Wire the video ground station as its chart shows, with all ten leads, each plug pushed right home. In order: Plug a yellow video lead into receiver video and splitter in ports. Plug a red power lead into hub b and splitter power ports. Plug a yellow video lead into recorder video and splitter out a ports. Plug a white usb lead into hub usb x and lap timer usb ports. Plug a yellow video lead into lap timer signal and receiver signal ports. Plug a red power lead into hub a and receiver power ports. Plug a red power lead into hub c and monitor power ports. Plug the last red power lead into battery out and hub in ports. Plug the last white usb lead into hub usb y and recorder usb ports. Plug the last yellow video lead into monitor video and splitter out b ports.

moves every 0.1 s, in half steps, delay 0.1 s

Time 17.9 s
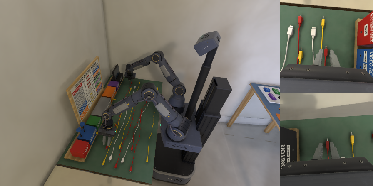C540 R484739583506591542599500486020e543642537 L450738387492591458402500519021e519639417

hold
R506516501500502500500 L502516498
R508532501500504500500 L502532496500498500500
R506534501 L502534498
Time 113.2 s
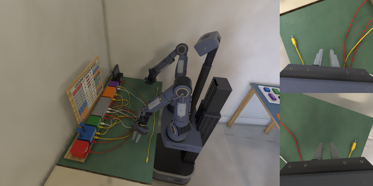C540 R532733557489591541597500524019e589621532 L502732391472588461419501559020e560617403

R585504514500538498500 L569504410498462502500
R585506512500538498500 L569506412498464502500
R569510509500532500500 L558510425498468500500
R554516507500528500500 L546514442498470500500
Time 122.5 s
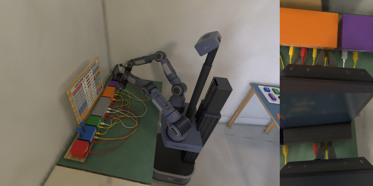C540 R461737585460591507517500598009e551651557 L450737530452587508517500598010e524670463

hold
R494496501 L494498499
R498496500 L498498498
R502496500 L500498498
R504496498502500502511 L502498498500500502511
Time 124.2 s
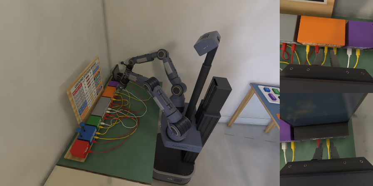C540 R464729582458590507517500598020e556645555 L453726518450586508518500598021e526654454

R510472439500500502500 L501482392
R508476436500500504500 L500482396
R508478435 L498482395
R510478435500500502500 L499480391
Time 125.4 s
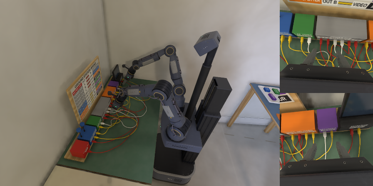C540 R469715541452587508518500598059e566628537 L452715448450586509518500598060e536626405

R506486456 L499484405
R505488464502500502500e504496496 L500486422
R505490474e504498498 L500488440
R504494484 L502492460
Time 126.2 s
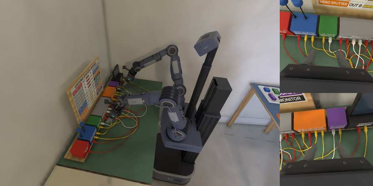C540 R470711531451587509518500598059e569625534 L451711425451587509518500598060e543624389

hold
hold
hold
hold
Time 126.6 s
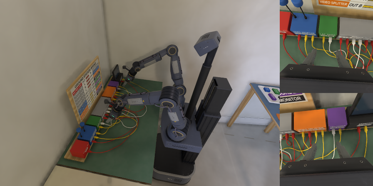C540 R470711531451587509518500598059e569625534 L451711425451587508518500598060e543624389

hold
hold
hold
hold
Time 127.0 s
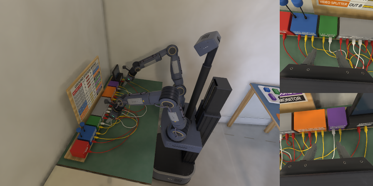C540 R470711531451587509518500598059e569625534 L451711425451587508518501598060e543624389

done
